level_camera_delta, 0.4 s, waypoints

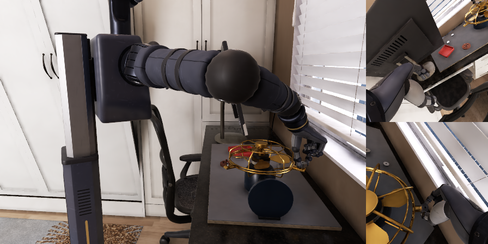R 364 311 746, -1 100 0, 91 1 41, 8, tips 15 31 124, 16 63 125, 7 44 63, -10 42 56, -22 42 51. L -49 129 1359, 0 100 0, -100 0 8, 56, tips 15 -11 125, 24 -82 125, 6 -82 125, -10 -40 66, -22 -39 59. Base. Camera 454, 0 23 97, 100 2 0

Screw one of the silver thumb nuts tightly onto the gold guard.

R501500501499583499492t503518494i502484495m500500500r499502499l501499501 L500500500500500500501t500500500i500500500m500500500r500500500l500500500 B500500500
